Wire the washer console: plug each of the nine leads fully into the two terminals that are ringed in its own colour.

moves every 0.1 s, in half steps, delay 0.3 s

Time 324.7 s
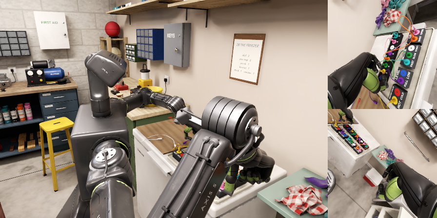C520 R547577347500600501570499572012t518528607i517566608m506544574r490540566l479539560e492583295 L544628491499599517401498511011t517472606i517434608m506457574r490459566l478460559e475588548

B508506500
hold
hold
hold
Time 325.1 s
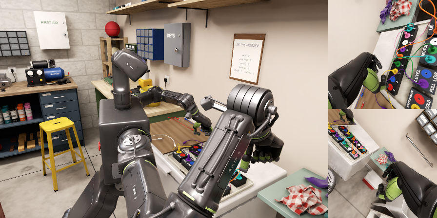C520 R559577363499600499570501572012t518528607i517566608m506544574r490540566l479539560e501583309 L555630507498599516401497511011t517472606i517434608m506457574r490459566l478460559e486588563

hold
hold
hold
hold
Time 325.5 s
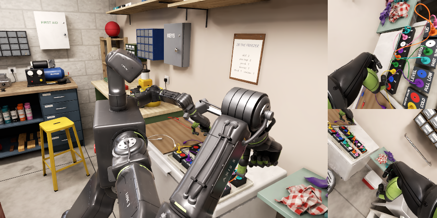C520 R556577359500600501570499572012t518528607i517566608m506544574r490540566l479539560e501583309 L553628503499599517401497511011t517472606i517434608m506457574r490459566l478460559e486588562

hold
hold
L492500525493504502500
L484504555485510503500
